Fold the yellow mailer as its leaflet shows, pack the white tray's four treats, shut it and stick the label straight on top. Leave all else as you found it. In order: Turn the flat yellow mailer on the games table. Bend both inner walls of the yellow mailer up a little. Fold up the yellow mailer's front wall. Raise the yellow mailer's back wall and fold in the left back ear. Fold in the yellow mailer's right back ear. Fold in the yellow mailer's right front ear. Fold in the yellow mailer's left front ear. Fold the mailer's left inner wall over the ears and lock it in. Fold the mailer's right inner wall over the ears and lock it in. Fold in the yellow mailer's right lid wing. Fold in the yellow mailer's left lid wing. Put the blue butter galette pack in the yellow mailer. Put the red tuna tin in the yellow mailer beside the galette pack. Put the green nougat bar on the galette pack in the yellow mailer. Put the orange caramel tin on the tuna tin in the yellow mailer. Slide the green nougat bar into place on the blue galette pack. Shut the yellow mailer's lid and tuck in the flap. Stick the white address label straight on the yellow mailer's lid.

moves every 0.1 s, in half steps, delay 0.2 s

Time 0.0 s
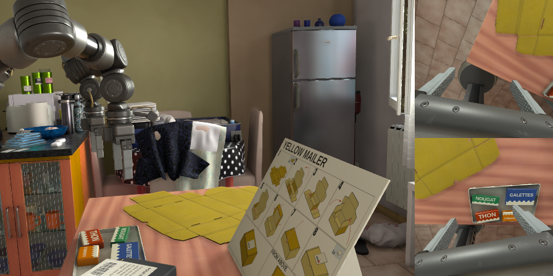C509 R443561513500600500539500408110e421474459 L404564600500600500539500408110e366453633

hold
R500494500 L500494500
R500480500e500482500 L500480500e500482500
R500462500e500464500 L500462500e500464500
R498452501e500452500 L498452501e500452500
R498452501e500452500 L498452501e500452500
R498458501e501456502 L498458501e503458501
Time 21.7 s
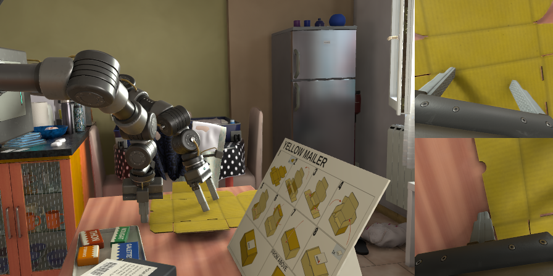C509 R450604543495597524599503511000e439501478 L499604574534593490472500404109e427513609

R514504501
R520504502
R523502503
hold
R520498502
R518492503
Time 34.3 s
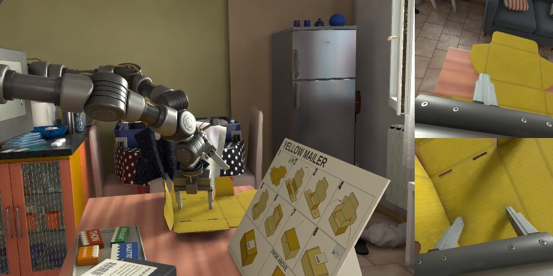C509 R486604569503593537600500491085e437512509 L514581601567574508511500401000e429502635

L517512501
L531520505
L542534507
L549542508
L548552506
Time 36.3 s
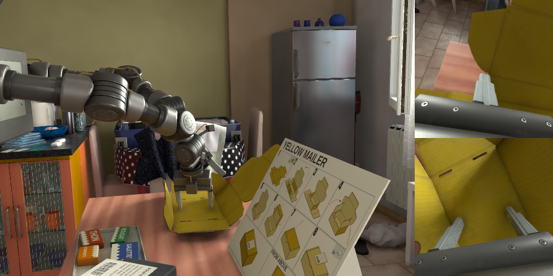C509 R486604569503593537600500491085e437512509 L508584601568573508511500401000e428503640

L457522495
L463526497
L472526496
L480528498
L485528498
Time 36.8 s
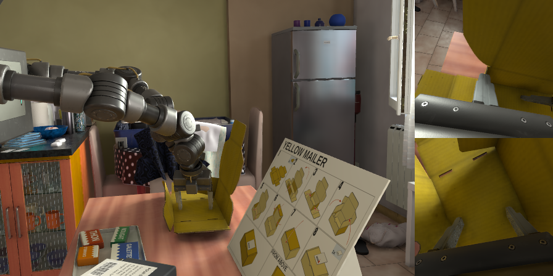C509 R486604569504593537600500491085e437512509 L497585600568573507511500401000e427505645

L487526498e497518507
L497522499e497518507
hold
L497522499
hold
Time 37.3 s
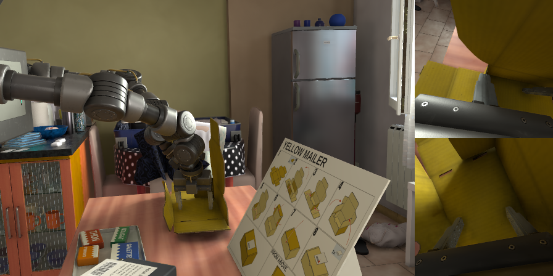C509 R486604569504593537600500491085e437512509 L494587599568573508511500401000e426508647

hold
L504524500
R499534494 L512524500
R499514494
R497490488496500500465 L513524502
R491470461
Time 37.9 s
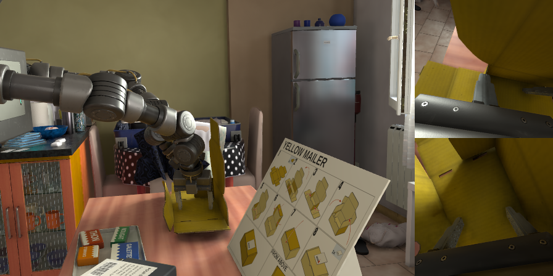C509 R486603568504593537600500491085e437512509 L494587599568573508511500401000e426508646

R492452432e514442407 L508524502
R497462410500504500500e509452399
R507478404503512501500e503472400
R516494404505530501500e492494395
R522500402509546499500e483504387
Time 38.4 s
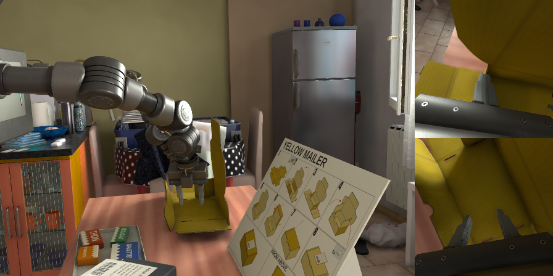C509 R484595551506593536599499487050e440502488 L494587599568573508511500401000e426508646

R531504404511556498500
R543504413511558495500
R565510442511558495500
R589512469509556495500
R601516493506550494500
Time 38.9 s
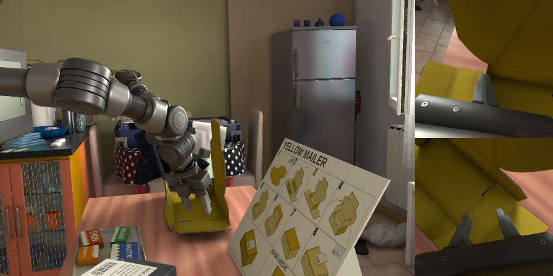C509 R494594529526589537582500443050e435506465 L494587599568573508511500401000e426508646

R596514507506542494500
R550512517502524496500e506514541
R499508522501510497500e503500510
R460504522499508498500
R442504521500512500490
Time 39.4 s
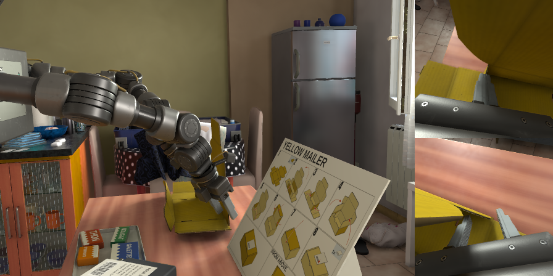C509 R507597531540586531561500421051e437511474 L494587599568573508511500401000e426507646

R440504529501518502500
R449504543501524502479
R466504556501528502500
R481506561501532502500e513506560
R494506564500534500500
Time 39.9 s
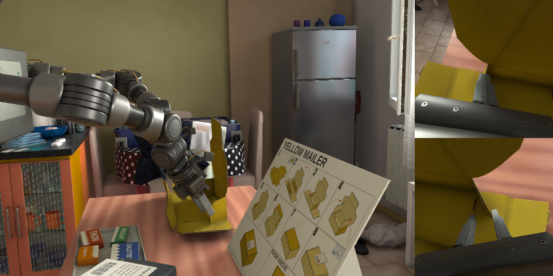C509 R495596538545586523546500411031e436512472 L495587599568573508511500401000e426508646

R508504568500532500500
R523504568501530502500
R534504564501528502500
R541504548498524501500
R541504533498516501500
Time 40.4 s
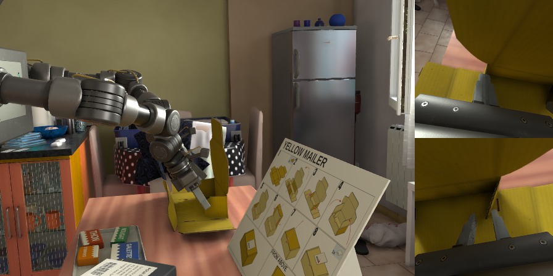C509 R497597554549587510519501402030e438515494 L495587599568573508511500401000e426508646

R537504519500510500500
R530504510
hold
R508504502
hold
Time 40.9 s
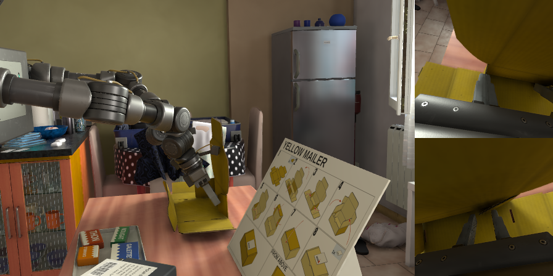C509 R504597559550587505510500401030e437516507 L495587599568573507511500401000e426508646

hold
R501482497499498503500
R494460490499496505500
R481440472500494507500e513452452
R466438452499492510500e512446427
R453458430497492511500e506458403
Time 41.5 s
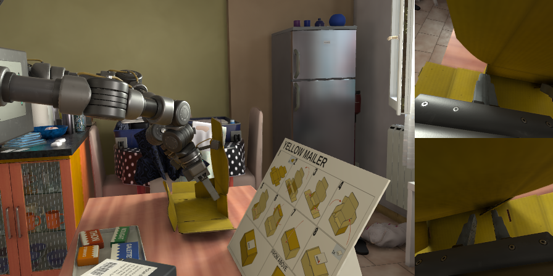C509 R500587555547588507514500401030e439511502 L495587599568573507511500401000e426508646

R442484416498490513470
R433500417498490513500
R424500422498492513500
R412502436497492511500
R406506449497492511500e484494435
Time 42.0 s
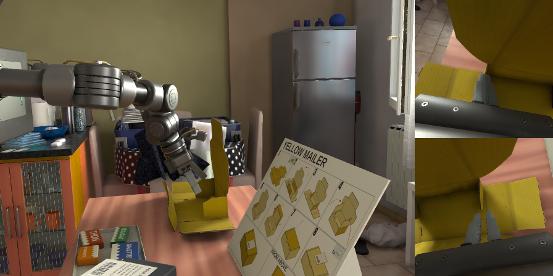C509 R483583535538592508521500402000e438505476 L495587599568573507511500401000e426508646

R412524462497490514500
R425546468497490514500
R458578481497492514500
R497596490497492511500
R535580495499494503500
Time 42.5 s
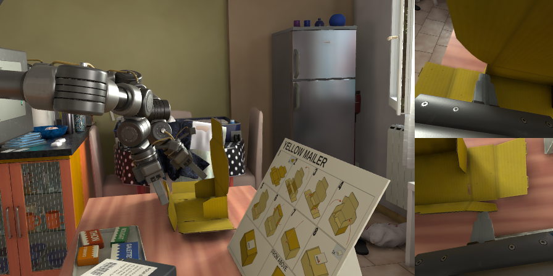C509 R465591527530595509528500404000e434509464 L495587599568573507511500401000e426508646

R558548495501498497500
R563520499501500495500e504504514
R559508504501500497500
R556500515499500503500
R557500529498502508500
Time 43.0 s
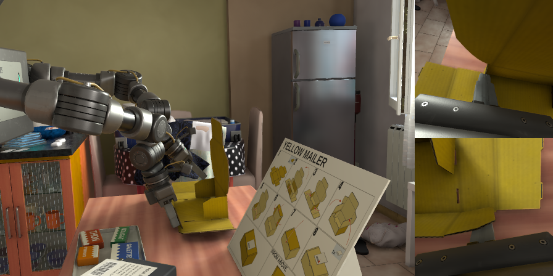C509 R476602527530595509531500405000e434515467 L495587599568573507511500401000e426508646

R548500548497504511500
R537500562497506514500
R521500565495508515500
R507500561495512515500
R489500556497514514500
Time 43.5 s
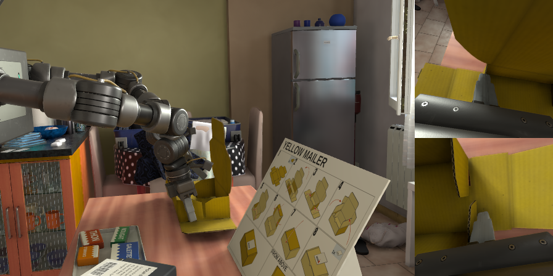C509 R486601538520598506527500404000e438514488 L495587599568573508511500401000e426508646

R477502551497514514500
R470504539496512512500
R469504530497510511500
R476504519500508507500
R485504509
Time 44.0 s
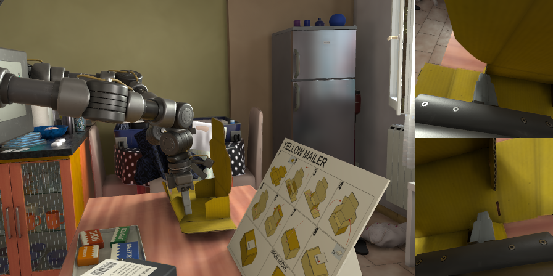C509 R480601549510600501516500401000e438515504 L495587599568573507511500401000e426508646

hold
hold
hold
R507498500
R512492500
R514482501
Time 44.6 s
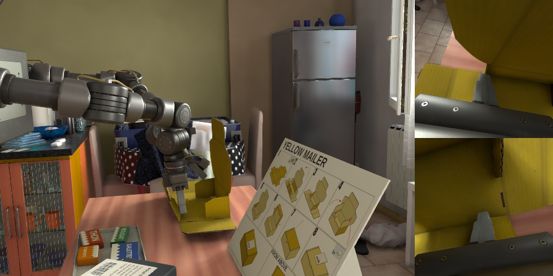C509 R478601550509600501514500401000e438515504 L495587599568573507511500401000e426508646

R517478501500498500500
R519474500500482500500
R518474499499462498500e506466494
R514474496501450497500
R512472497501444497500
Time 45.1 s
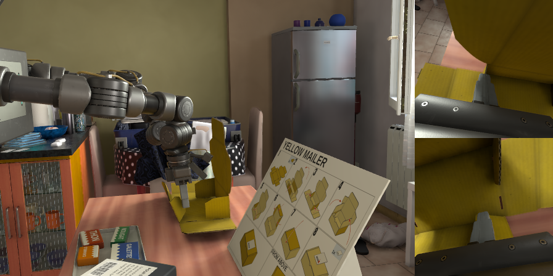C509 R481595550509600502527500404000e439510504 L495587599568573507511500401000e426508646

R512472497502442499500e504460484
R510470497502442499540e503454482
R509470495502442499540
R507472496503442498540
R507472496503442498540
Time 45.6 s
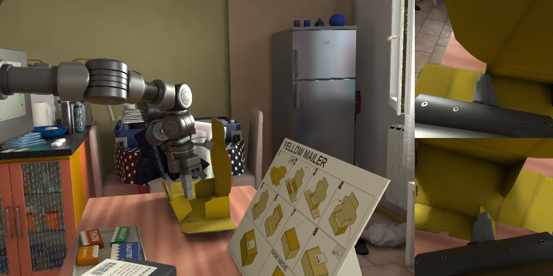C509 R483586549509599508570500429000e440500499 L495587599568573507511500401000e426508646

R508472493502442499540
R511476491502444499540
R515480486503442501529
R517488478503442501500
R518498475503444501500
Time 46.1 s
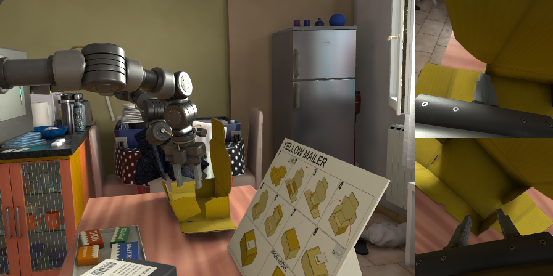C509 R484579547504599514596500473072e440493495 L495587599568573507511500401000e426508646

R518510475503448501500
R518518480503452501500
R514526484502470499500
R509532492500488500500
R506528494
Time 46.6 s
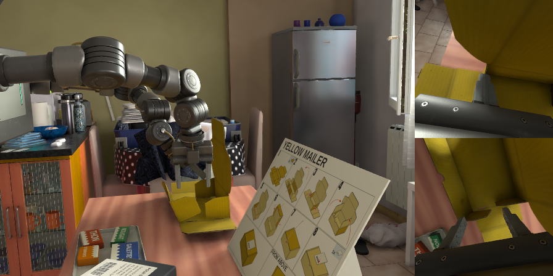C509 R487580541497599517599500514073e440493496 L495587599568573507511500401000e426508646

R504522500
R504514500
Re502498499
hold
hold
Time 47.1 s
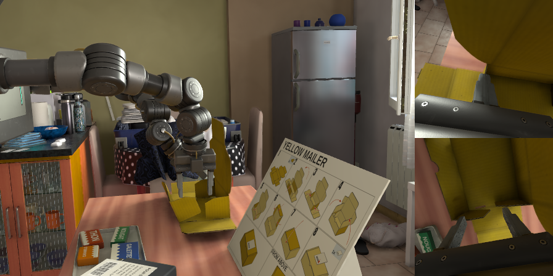C509 R488585540497599517599500516073e440496497 L495587599568573507511500401000e426508646

R504508502
R504512502
R514516503
R524514504
R529518506
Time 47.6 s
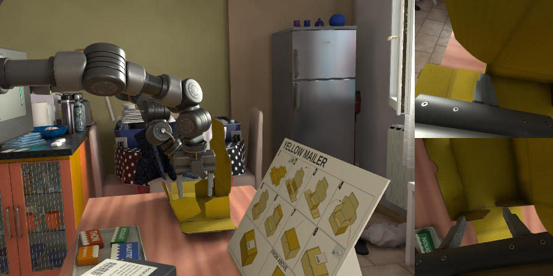C509 R488586540497599517599500516073e440496498 L495587599568573507511500401000e426508646

R529518506 L503522505
R521518504 L506514506
L508502505
R503512501 L500486504
L490472499499500503500
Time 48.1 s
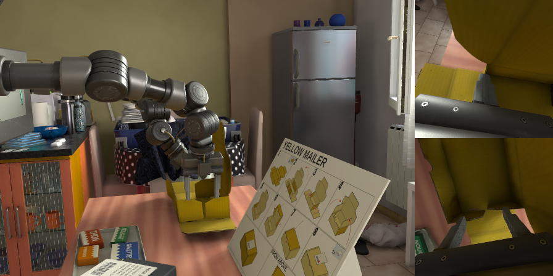C509 R493588541497598517599501516072e439500507 L495587599567574507511500401000e426507646

R497514499 L469474500500502507500e499474510
R495520499 L450490502498502513500e499478517
L423500507498504520500e493486527
L400502509499506526500e494484532
L391500510499508529500e490480530
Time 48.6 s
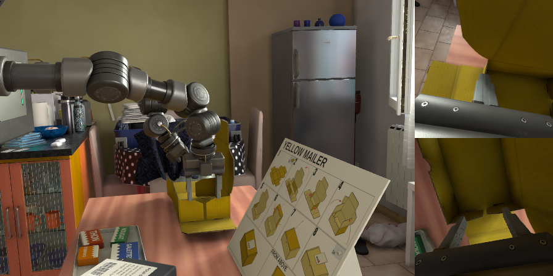C509 R494588541497598517599500516071e439500506 L487583600562578506510500400000e425503651

L390506508499508529500
L399522507499508529500
L415544507500508531500
L450576507500508531500
L490596506500506528500e497552495
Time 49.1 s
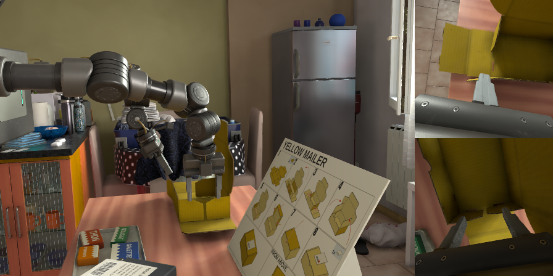C509 R494588541497598517599500516072e439500506 L458587602540592501502500400000e423502658

L532578514
L554548519501502502500
L558520519500502496500
L555506513
L558498500499500503500
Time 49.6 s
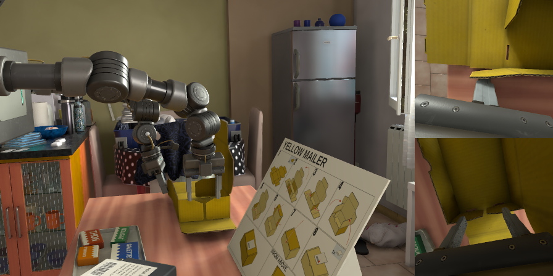C509 R494588541497598517599500516071e439500506 L463602605529596500498500400000e422511657

L559498485500498507500
L558498465500496512500
L550498451501494513500
L537498445501490513500
L521498445501488513500
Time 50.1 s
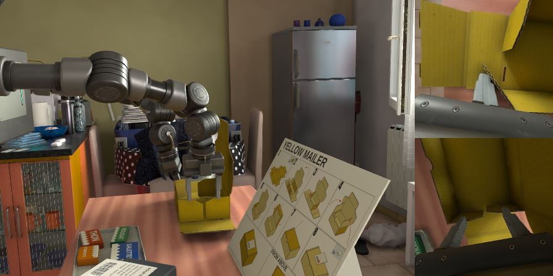C509 R493588541498598517599500515071e439500506 L478602601523597500500500400000e426511643

L503500444499486514500
L491500442498486513500e506498426
L480502451500488512500
L477502462499490510500
L478502476500492507500
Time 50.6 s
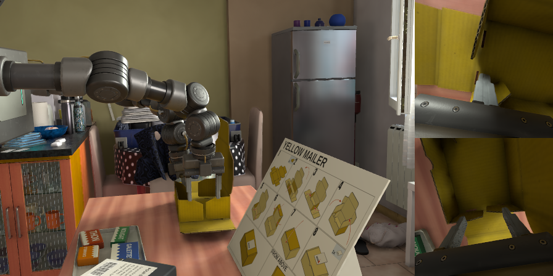C509 R493588541498598517599500515072e439500506 L478602587511599501512500401000e429511624

L486502488
L494502494
hold
hold
L503482501501500495500
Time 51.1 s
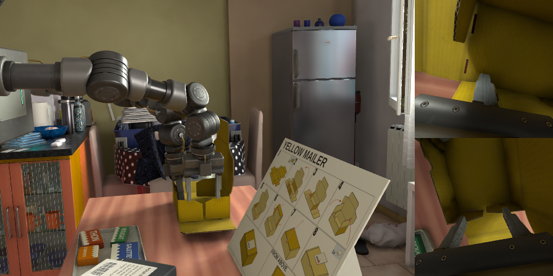C509 R493588541497598517599500516072e439500506 L475601584508600501515500401000e429512621

L506456506504500491500
L513428518505500485500
L517418532504500484500
L522436559504500484500
L524462586504500488500e492468580
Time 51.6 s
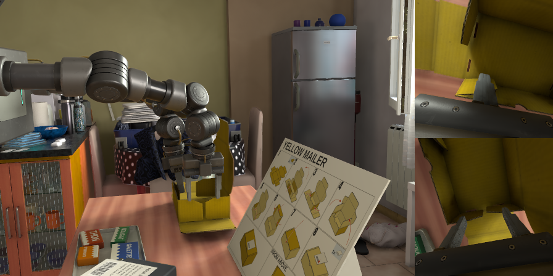C509 R493588541498598517599500516071e439500506 L476589587517598504515501401000e429504629

L525488602503502493500e491480578
L527498606
L522510606
L519516605
L511528603
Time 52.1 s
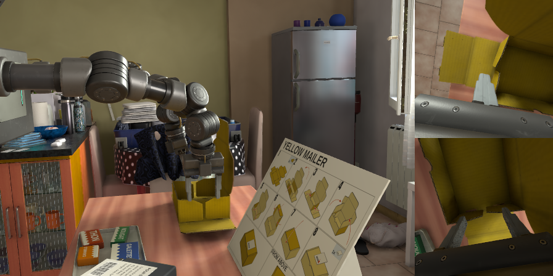C509 R493588541498598517599500516071e439500505 L482584611524597506515502401000e426500649

L507538601
L502554592e477524554
L500566577e482528536
L501566548
L502556522
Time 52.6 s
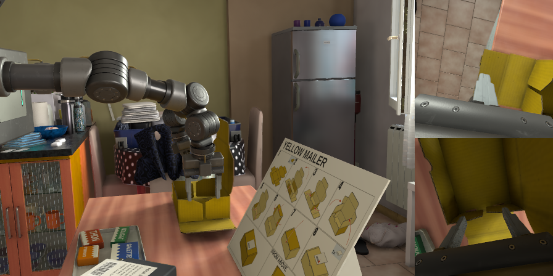C509 R493588541498598517599499516071e439500506 L483593634523597506515502401000e420505663

L502536503
hold
hold
hold
hold
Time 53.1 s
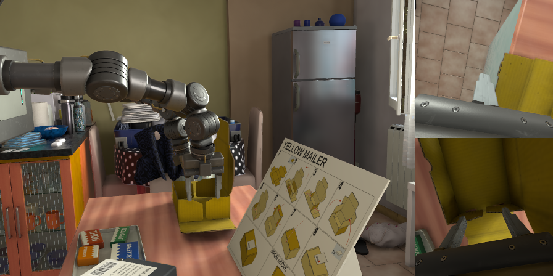C509 R493588541498598517599499516071e439500506 L482602639523597506515502401000e420510664

hold
L502500499
L500498500
L500498500
hold
L502502499
hold
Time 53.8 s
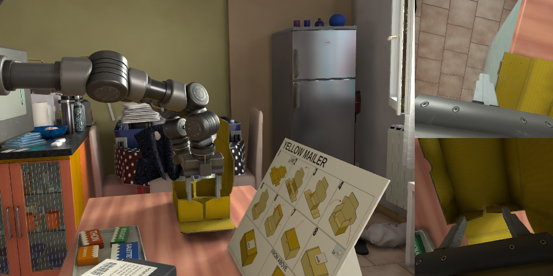C509 R493588541498598517599499516071e439500506 L482602639523597506515502401000e419509664

L502502496
L504500484
L507494470
L509472464500498500500
L509450464
L509438457500500496500
L510440452501500490500
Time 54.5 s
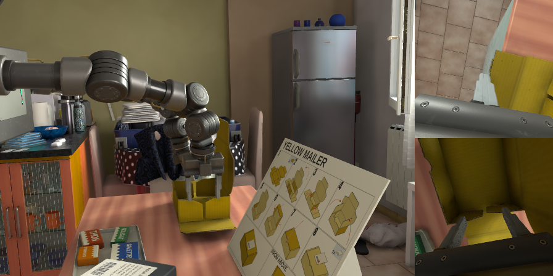C509 R493588541498598517599499516071e439500506 L483596633523597506516503401000e421506661

L509444445503500489500
L511450442501502490520e509470480
L511458442490504492500e502476496
L511466449480508491540e492486521
L510490466470510493538
